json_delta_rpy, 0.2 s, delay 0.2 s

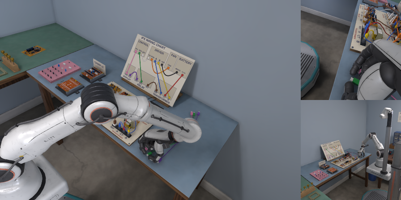R 533 -228 818, -30 -1 -95, 14 99 -5, 8, tips 25 46 155, 25 88 157, 9 62 105, -14 57 93, -30 55 84. Base. Camera 25 -543 1719, 62 42 -66, 63 -77 11

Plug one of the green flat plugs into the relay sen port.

{"arm": {"position": {"x": 7.4, "y": -0.2, "z": -0.1}}}
